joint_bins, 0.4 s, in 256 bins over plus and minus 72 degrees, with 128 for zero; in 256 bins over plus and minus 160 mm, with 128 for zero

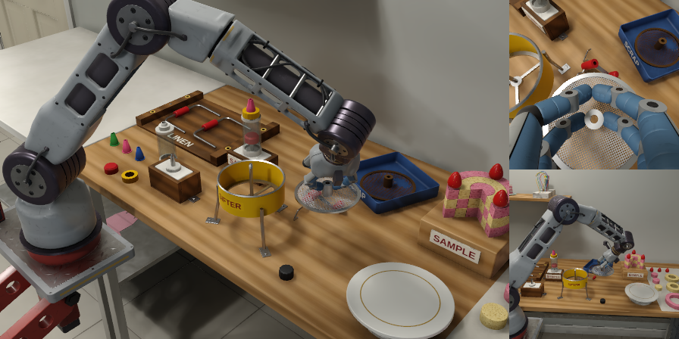R joints 60 34 89 38 74 -35, 702 -409 171, 41 46 -78, 75 -66 0, 0, tips 18 -8 143, 18 5 142, -18 15 146, -18 -16 146. Torso joints 373. Camera -123 -1047 853, 59 61 -54, 71 -71 -2

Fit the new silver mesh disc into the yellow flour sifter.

127 101 157 136 115 143 16 128 124 130 128 135 131 128 135 131 128 121 131 128
